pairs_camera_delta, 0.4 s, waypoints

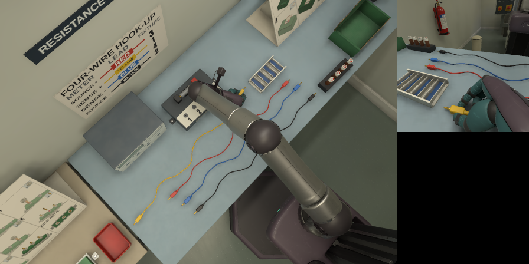R 179 -161 1210, 41 -33 85, 78 61 -14, 3, tips 16 32 125, 17 57 126, 6 44 67, -10 40 59, -21 40 54. Base. Camera 1160, 0 -22 -98

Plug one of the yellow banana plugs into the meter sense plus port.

position x=-4 y=+4 z=-21 rotation rx=-0.1 ry=-0.4 rz=-2.2 grip=-2 thumb thumb_x=+0 thumb_y=+9 thumb_z=-2 index index_x=+1 index_y=-9 index_z=-3 middle middle_x=+0 middle_y=+0 middle_z=-3 ring ring_x=+0 ring_y=+0 ring_z=+0 little little_x=+0 little_y=+1 little_z=-1
